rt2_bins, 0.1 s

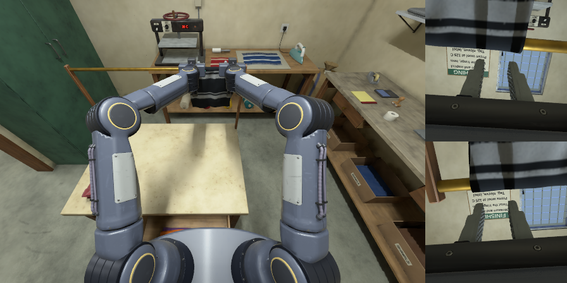R 824 -83 1256, 98 0 -18, 0 100 0, 31. L 824 87 1254, 98 0 -18, 0 100 0, 30. Base. Head 0 50. Camera 53 0 1600, 64 0 -77, 0 -100 0

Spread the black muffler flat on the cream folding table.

0 137 128 125 128 128 128 184 136 128 126 128 128 128 185 128 128 128 128 128
